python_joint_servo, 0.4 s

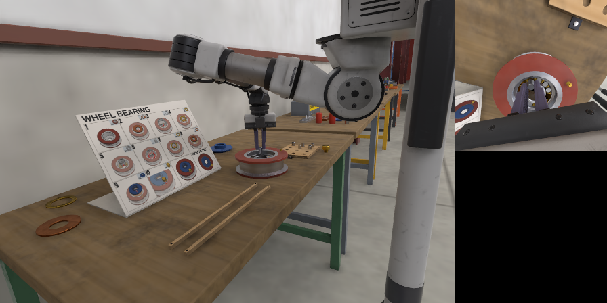R joints -21 107 97 118 79 76 -35, 588 -260 81, 2 0 -100, -86 -50 -1, 13. Torso joints 624. Base. Camera 127 597 324, 56 -79 -25, -82 -56 -7
arm.servo_j([-0.374, 1.866, 1.699, 2.062, 1.382, 1.321, -0.604])
arm.gripper.move(0.013)
torso.move(0.624)
base.move(0.000, 0.000, 0.000)

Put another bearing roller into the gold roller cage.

arm.servo_j([-0.374, 1.854, 1.716, 2.068, 1.405, 1.304, -0.610])
arm.gripper.move(0.010)
